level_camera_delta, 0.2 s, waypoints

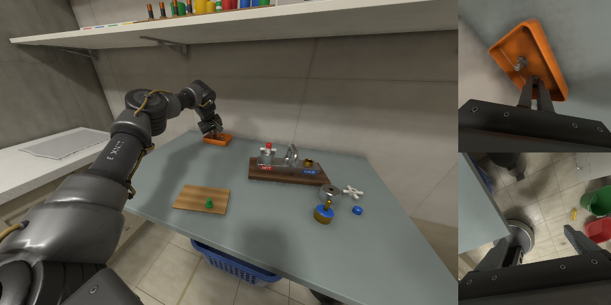R 502 248 17, 0 100 0, 86 0 -51, 110. L -83 330 775, 10 85 52, -87 33 -36, 10. Base. Head 31 29. Camera 366, 0 49 87, 100 0 0

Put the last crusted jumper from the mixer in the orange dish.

R500500500 L501501499500500500516 B500500500 E500500
